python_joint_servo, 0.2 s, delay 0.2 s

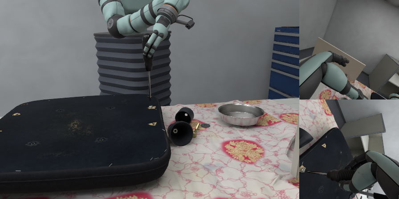R joints 34 22 5 79 27 -144 90, 468 -456 254, -45 -23 -87, 47 -88 -1, 26, tips 12 20 104, 18 58 105, 3 59 105. L joints 65 50 -35 86 -91 50 -137, 575 73 577, -13 -95 -30, -99 12 2, 81, tips 13 10 103, 18 -89 104, 3 -89 105. Torso joints 375. Camera 983 -1083 354, -61 73 -29, 77 63 -4
right.servo_j([0.590, 0.375, 0.088, 1.386, 0.468, -2.507, 1.575])
right.gripper.move(0.026)
right.move_thumb(0.012, 0.020, 0.104)
right.move_index(0.018, 0.058, 0.105)
right.move_middle(0.003, 0.059, 0.105)
left.servo_j([1.133, 0.877, -0.613, 1.505, -1.582, 0.865, -2.397])
left.gripper.move(0.081)
left.move_thumb(0.013, 0.010, 0.103)
left.move_index(0.018, -0.089, 0.104)
left.move_middle(0.003, -0.089, 0.105)
torso.move(0.375)

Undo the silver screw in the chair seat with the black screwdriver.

right.servo_j([0.595, 0.373, 0.092, 1.388, 0.466, -2.515, 1.573])
right.gripper.move(0.011)
right.move_thumb(0.014, 0.045, 0.096)
right.move_index(0.017, 0.043, 0.100)
right.move_middle(0.004, 0.050, 0.102)
